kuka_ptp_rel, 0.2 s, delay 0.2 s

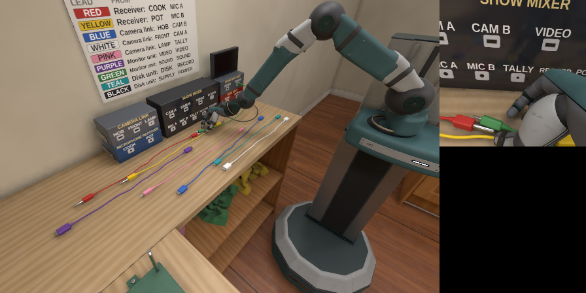R joints 70 51 97 -19 51, 326 -626 19, 57 -19 -80, -32 -95 0, 14, tips 15 27 124, 15 67 125, 7 43 74. Torso joints 650. Base. Camera 880 -37 540, -59 -53 -62, -67 75 0

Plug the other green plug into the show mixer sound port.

PTP_REL {A1 -0.40, A2 0.43, A3 -0.96, A4 0.52, A5 0.26}
